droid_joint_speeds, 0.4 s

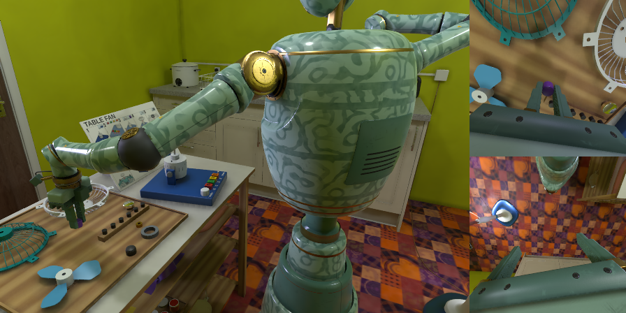R joints 49 118 -25 136 -96 111 -151, 234 -399 402, 0 0 -100, 57 82 1, 110. L joints -17 63 22 68 96 -95 -132, 256 691 73, 0 1 -100, 77 -64 0, 21. Torso joints 397. Base. Camera -585 618 573, 82 -42 -38, -46 -89 0

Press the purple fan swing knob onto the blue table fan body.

[0.00, 0.00, 0.00, 0.00, 0.00, 0.00, 0.00, 0.00, -0.42, -0.03, 0.10, 1.00, -0.01, -0.09, 0.90, 1.00, 0.000, 0.000, 0.000, 0.000]
